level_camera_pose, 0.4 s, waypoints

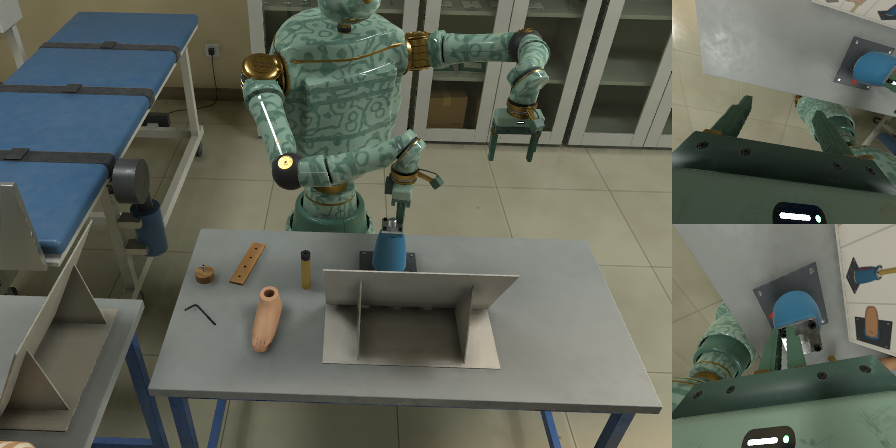R 180 964 1239, 0 100 0, -18 0 -98, 9. L 450 805 1290, 0 100 -1, -100 0 3, 85. Base. Camera 1868, 1 62 78, 100 -1 0
R545741560500600500482500402009 L612701572500600499400500503085 B500500500

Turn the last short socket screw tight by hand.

R545741560500600500410500457000
